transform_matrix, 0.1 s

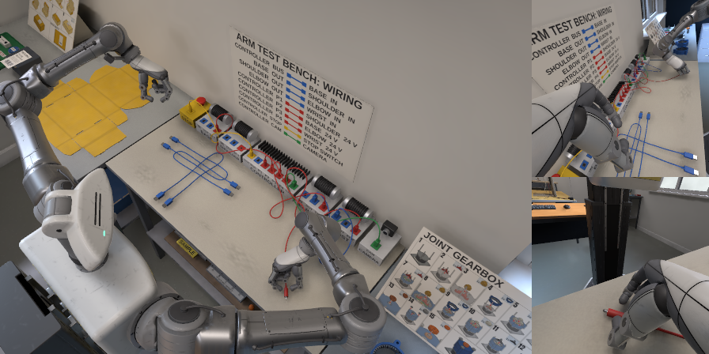R 429 -242 819, -36 -33 -87, -68 73 0, 11, tips 17 32 122, 18 70 123, 7 47 80, -11 43 71. L 521 420 1123, -25 -23 -94, -68 74 0, 10, tips 17 -32 122, 18 -70 124, 7 -47 80, -11 -44 71. Base. Camera 11 -544 2058, 45 42 -79, 68 -73 0
right matrix: -0.639 -0.680 -0.359 0.429 -0.595 0.733 -0.330 -0.242 0.487 0.002 -0.873 0.819; gripper: 0.011; thumb: 0.017 0.032 0.122; index: 0.018 0.070 0.123; middle: 0.007 0.047 0.080; ring: -0.011 0.043 0.071
left matrix: -0.693 -0.677 -0.249 0.521 -0.635 0.736 -0.233 0.420 0.341 -0.004 -0.940 1.123; gripper: 0.010; thumb: 0.017 -0.032 0.122; index: 0.018 -0.070 0.124; middle: 0.007 -0.047 0.080; ring: -0.011 -0.044 0.071
base: 0.000 0.000 0.000

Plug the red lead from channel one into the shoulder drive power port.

right matrix: -0.642 -0.680 -0.355 0.427 -0.595 0.733 -0.329 -0.242 0.484 0.000 -0.875 0.804
left matrix: -0.693 -0.677 -0.249 0.521 -0.636 0.736 -0.232 0.421 0.340 -0.003 -0.940 1.122; index: 0.018 -0.069 0.124
